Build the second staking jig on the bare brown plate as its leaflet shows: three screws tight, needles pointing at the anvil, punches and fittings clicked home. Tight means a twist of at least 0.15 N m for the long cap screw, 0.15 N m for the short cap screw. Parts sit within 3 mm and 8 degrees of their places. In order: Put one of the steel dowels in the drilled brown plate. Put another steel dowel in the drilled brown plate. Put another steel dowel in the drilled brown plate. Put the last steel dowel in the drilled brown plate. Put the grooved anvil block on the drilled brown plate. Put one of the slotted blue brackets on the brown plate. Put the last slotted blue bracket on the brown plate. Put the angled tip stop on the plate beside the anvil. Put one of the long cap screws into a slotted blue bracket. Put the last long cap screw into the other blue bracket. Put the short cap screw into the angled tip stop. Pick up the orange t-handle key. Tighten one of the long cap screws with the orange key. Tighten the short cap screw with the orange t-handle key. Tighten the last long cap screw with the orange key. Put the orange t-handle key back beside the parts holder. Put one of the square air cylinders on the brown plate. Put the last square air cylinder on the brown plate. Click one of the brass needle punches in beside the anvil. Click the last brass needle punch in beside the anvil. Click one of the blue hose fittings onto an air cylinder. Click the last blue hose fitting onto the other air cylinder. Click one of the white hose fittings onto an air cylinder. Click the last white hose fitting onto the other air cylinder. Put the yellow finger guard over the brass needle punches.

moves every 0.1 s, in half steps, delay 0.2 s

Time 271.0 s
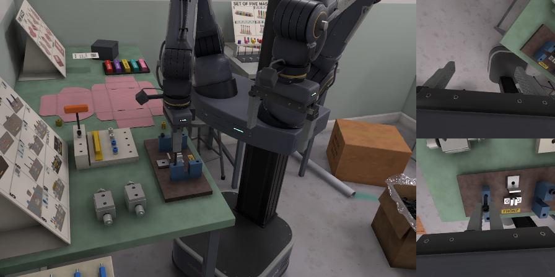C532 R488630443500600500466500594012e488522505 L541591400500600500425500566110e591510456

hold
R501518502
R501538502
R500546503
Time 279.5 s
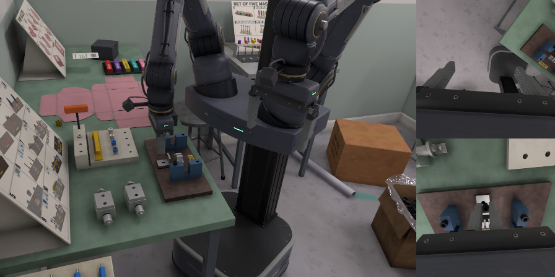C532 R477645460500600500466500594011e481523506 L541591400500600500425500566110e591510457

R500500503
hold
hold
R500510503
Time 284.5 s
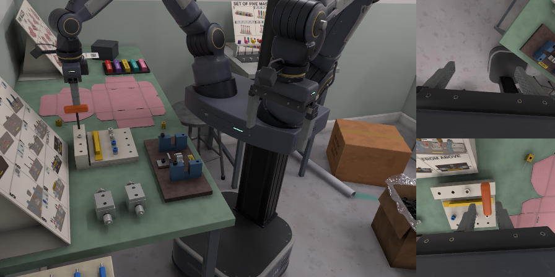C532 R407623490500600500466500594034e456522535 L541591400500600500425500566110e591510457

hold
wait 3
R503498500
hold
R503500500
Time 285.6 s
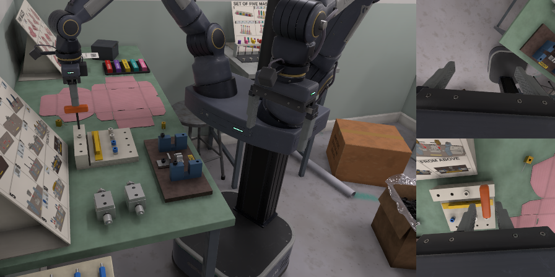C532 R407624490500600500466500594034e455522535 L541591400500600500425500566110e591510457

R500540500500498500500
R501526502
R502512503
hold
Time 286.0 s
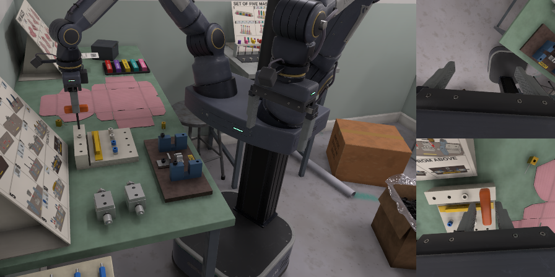C532 R407630490500600500465500594034e453525533 L541591400500600500425500566110e591510457

hold
R501498502500500500466
hold
hold
hold
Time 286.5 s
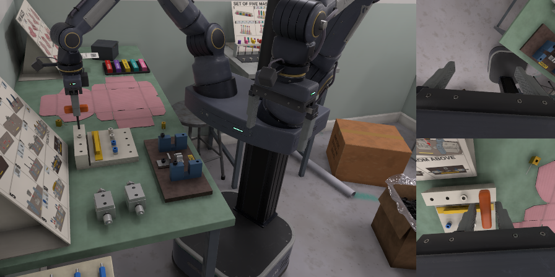C532 R407632490500600500465500594034e452525532 L541591400500600500425500566110e591510457

hold
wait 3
R501478502
R501456502
R501440502
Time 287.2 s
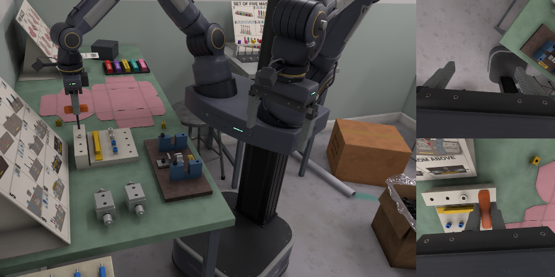C532 R407632490500600500465500594017e452525532 L541591400500600500425500566110e591510457

R504436499500494500500
R520438497500468500500
R543448494500440500500
R565466492500418500500
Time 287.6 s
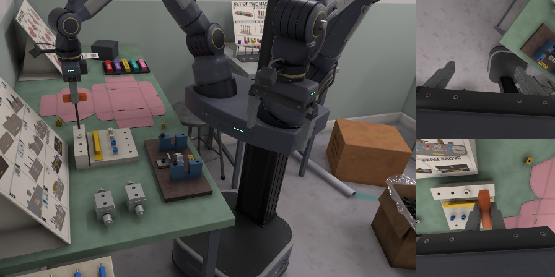C532 R407621490500600500463500593017e456521536 L541591400500600500425500566110e591510457

R578482489502404499500
R578492489502402499500
R577494490500400500500
R572494491500400500500
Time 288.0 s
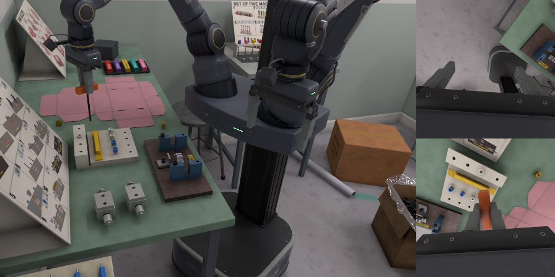C532 R420613488500600500418500558017e461516543 L541591401500600500425500566110e591510457

R571496490500400500500
R568496489500402500500
R568496489500402500500
R571496490500400500500
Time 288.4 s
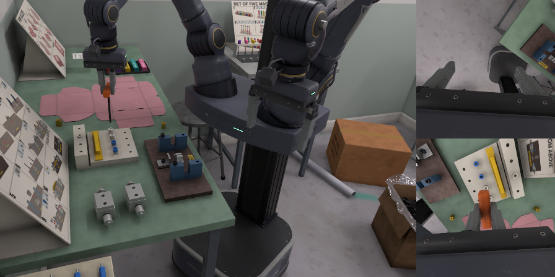C532 R436612485500600500401500485017e464514547 L541591400500600500425500566110e591510457

R569496491500400500500
R574496490502400499500
R577496490502400499500
R581496490499402498500
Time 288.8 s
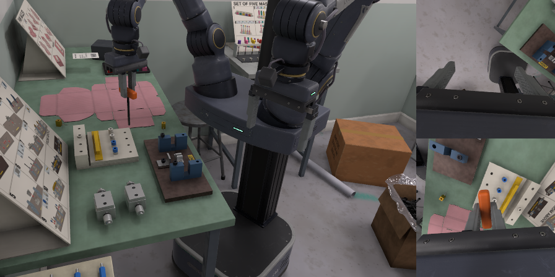C532 R451612482499600500439499421017e465513549 L541591400500600500425500566110e591510457

R581498490499406498500
R567506491500424500500
R551514493500446500500
R529512498499472498500
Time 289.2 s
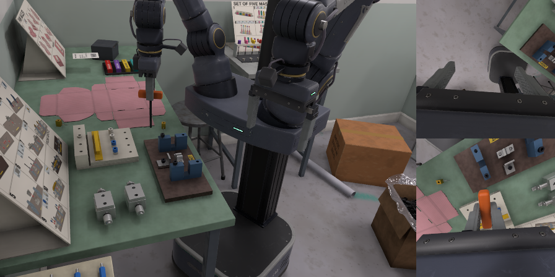C532 R468611480500600500509500400017e465513548 L541591400500600500425500566110e591510457

R508506501
R501502502500500500500
hold
R500498503500500500500
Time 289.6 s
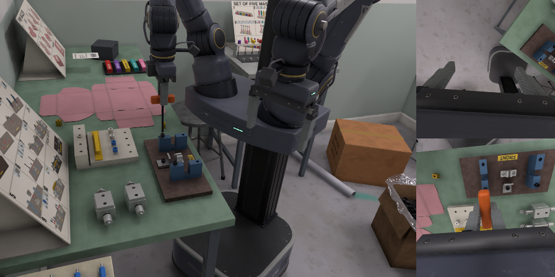C532 R475614478500600500534500406017e465514545 L541591400500600500425500566110e591510457

R500498503
hold
hold
R501502502
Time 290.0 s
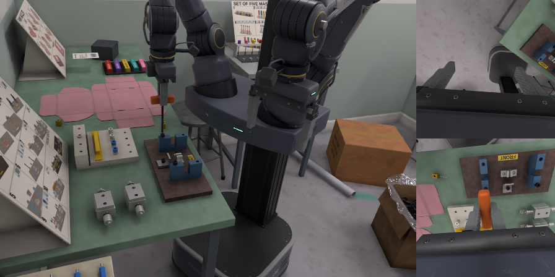C532 R475614478500600500534500406017e464514545 L541591400500600500425500566110e591510457

R500506503
R501508504
R500508503
R501508502
R501506502
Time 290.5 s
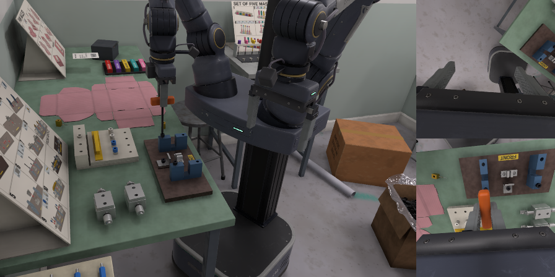C532 R475615479500600500534500406017e464514544 L541591400500600500425500566110e591510457

R501504502
hold
hold
R500500503500546500500
R500500503500594500500
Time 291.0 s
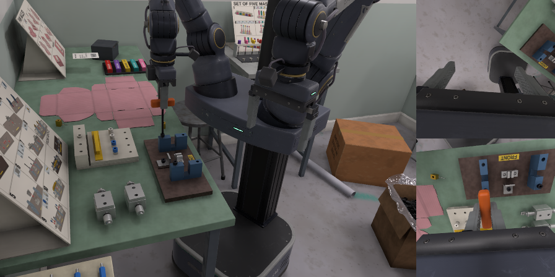C532 R475616479500600500534500406017e464515543 L541591400500600500425500566110e591510457

R501500502500608500500
R501500502501608502500
R500500503500610500500
R500500503500610500500
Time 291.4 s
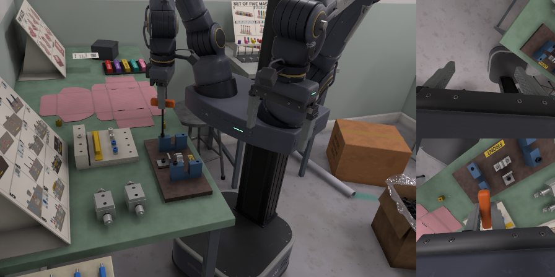C532 R475617478500600500479500402017e467513543 L541591400500600500425500566110e591510457

R500500503500610500500
R500500503501612502500
R500500503501608502500
R500500503500610500500
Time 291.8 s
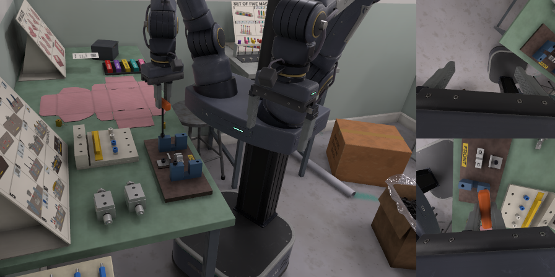C532 R475617478500600500413500451017e471511542 L541591400500600500425500566110e591510457

R501500504500610500500
R501500504500612500500
R501500502502608499500
R501500502502608499500
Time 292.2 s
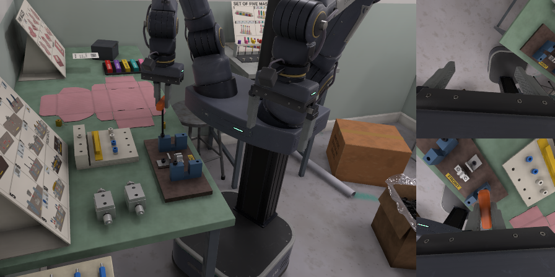C532 R475617478500600500405500532017e476510541 L541591400500600500425500566110e591510457

R502500503502612499500
R501500504500610500500
R502500503500610500500
R501500502502610499500
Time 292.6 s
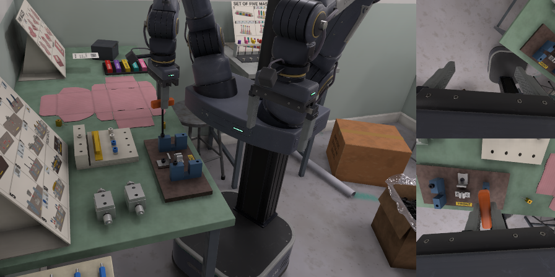C532 R475617478500600500460500592017e480508539 L541591400500600500425500566110e591510457

R501500502502610499500
R501500502499612498500
R502500503500612500500
R501500502500600500500
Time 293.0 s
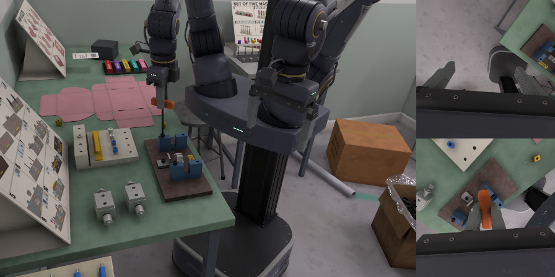C532 R475617478500600500541500591017e486507537 L541591400500600500425500566110e591510457

R501496502499552498500
R501490502499504498500
R501486502
R501486502500488500500
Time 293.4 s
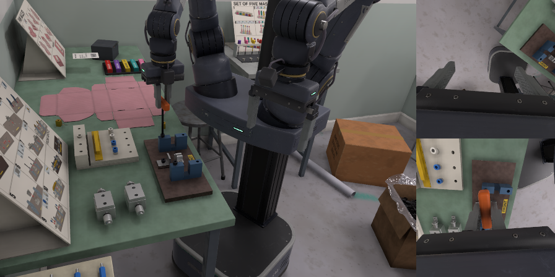C532 R475617479500600500588500547017e491507536 L541591400500600500425500566110e591510457

R500492503500450500500
R500498503500408500500
R500500503500388500500
R500500503500386500500
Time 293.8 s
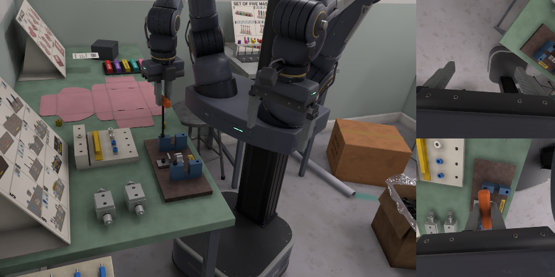C532 R475614478500600500578500563017e489506538 L541591400500600500425500566110e591510457

R500498503500386500500
R501498502500388500500
R501498502500386500500
R500498503500384500500
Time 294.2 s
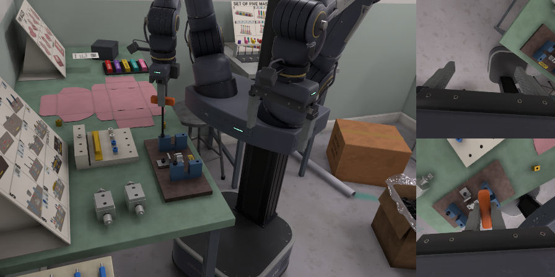C532 R475615479500600500504500600017e483507540 L541591400500600500425500566110e591510457

R500500503500384500500
R502500503500384500500
R501498502500386500500
R500498503500384500500
